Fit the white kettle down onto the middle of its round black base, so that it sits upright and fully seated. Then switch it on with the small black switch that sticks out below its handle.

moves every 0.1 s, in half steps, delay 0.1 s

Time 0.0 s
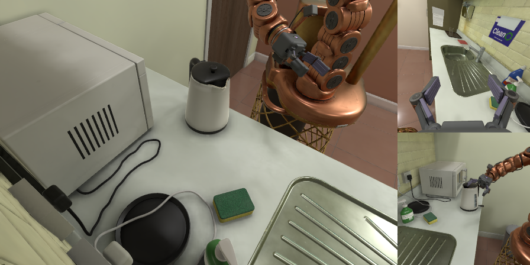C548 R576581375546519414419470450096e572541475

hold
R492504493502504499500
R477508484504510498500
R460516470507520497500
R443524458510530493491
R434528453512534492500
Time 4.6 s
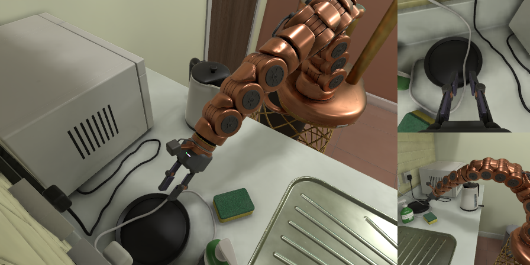C548 R485635320446569451433500575024e561561380

R484528483500498500500
R487522486
R491518491
R493514494
hold
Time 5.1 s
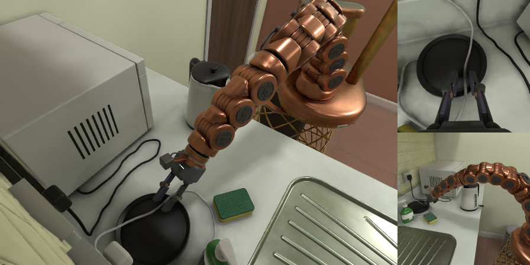C548 R482641317446569451433500574024e557566379

hold
R500500500500500500482
R500500500
hold
hold
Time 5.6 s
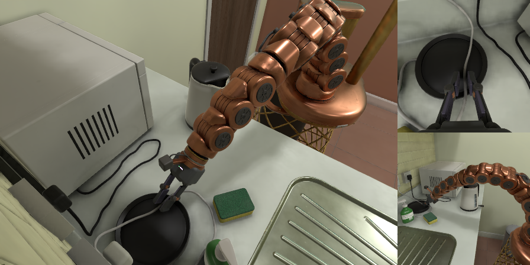C548 R482641317446569451433500574013e556567379

hold
R500500500500500500497
hold
hold
R500500500500500500505
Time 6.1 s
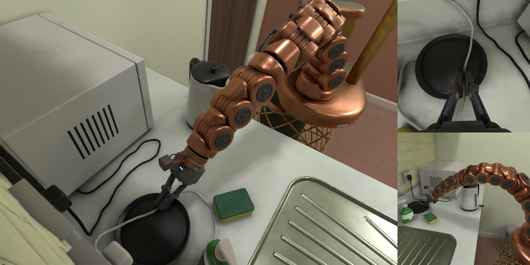C548 R482641317446569451433500574005e556567379

hold
hold
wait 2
R496490502503498501500
R491482504505498502500
R476480509506496504500
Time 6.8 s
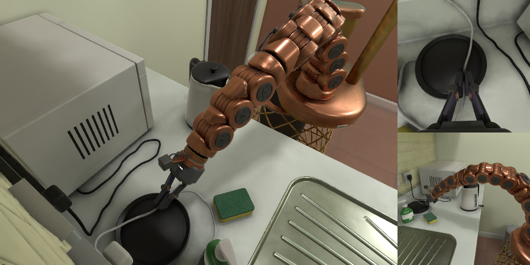C548 R481640317446569452432499574005e556566379

R460484514507496506500
R451490518507496506500
R451498518507496506500
R449504519508496507500
R448500517508496507500
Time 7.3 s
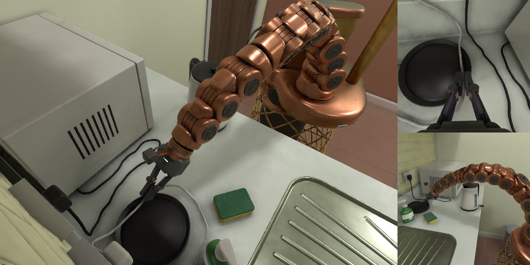C548 R469638322445570455430490570005e547567384

R449502519508496507500
R453510517509496505500
R465520514509496505500
R476526511507498506500e483516497
R488524508504498505500e491506491
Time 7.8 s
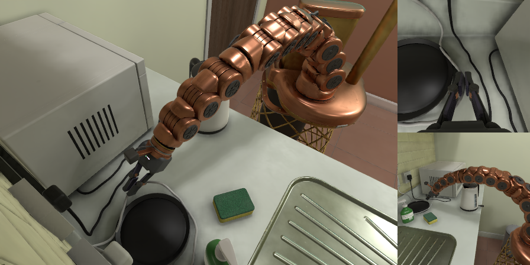C548 R459641325443571458428481567005e538573386

R495522504503498503500
hold
hold
hold
R499500498500500500519
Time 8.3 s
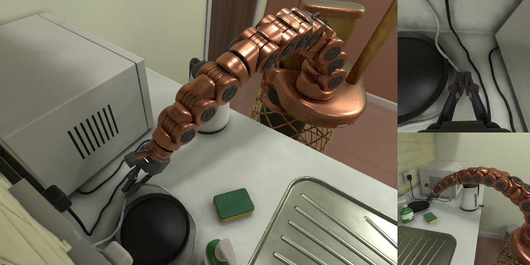C548 R458643326443571459427480566005e538573386

hold
hold
hold
hold
hold
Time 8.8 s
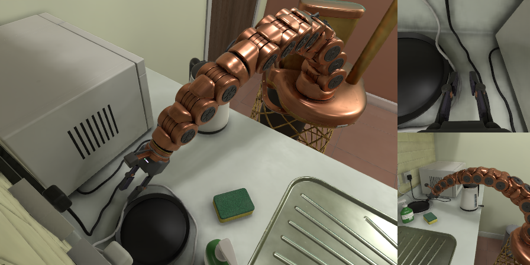C548 R458644326443571459427480566025e538573385

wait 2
R504490505499502498500
R513478509497504497500
R522460514494506496500
R525448517494506496500
R524448520496506495500
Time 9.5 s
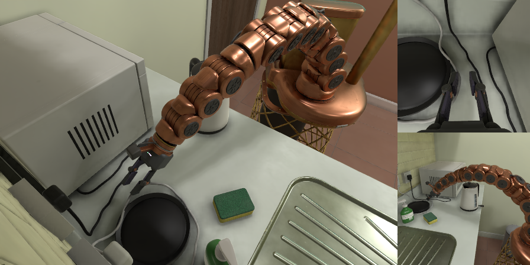C548 R462636329443570458429484569025e542565387

R520456515496506495500
R516466510
R510480507498502496500
R505492502
hold
